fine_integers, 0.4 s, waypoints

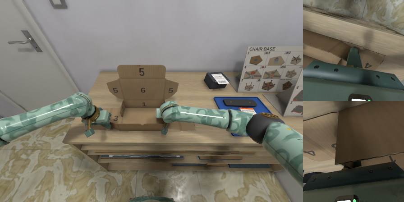R 547 -77 27, 55 0 -84, 0 100 -1, 2. L 456 223 48, 12 -22 -97, 3 98 -21, 0. Base. Head 0 48. Camera 163 0 566, 67 0 -74, 0 -100 0
54714,-7670,2697,-69,25605,-50,244,45583,22337,4758,225,30012,-3267,0,0,0,0,7,8361

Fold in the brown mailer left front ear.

54658,-7669,2228,-149,25533,-81,0,50318,18482,4844,68,30681,-3357,13,-2,-10,2,3,8362
